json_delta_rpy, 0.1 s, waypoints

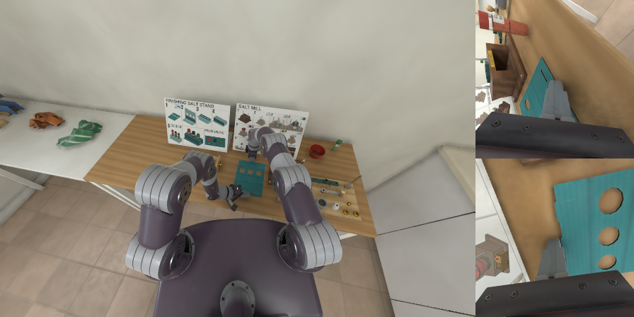R 582 -120 12, -3 0 -100, -97 23 3, 0. L 347 -71 15, 16 -78 -60, -15 58 -80, 0. Base. Camera 11 -3 854, 57 -2 -82, -4 -100 0

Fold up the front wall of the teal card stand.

{"right": {"position": {"x": -6.0, "y": 0.3, "z": -4.0}, "rotation": {"roll": -0.1, "pitch": 0.6, "yaw": -0.5}, "grip": 0.01}, "left": {"position": {"x": 0.0, "y": -0.2, "z": -8.9}, "rotation": {"roll": 1.1, "pitch": 0.6, "yaw": -0.6}, "grip": 0.01}, "base": {"forward": 0.3, "left": 0.6, "turn_left": 0.0}}
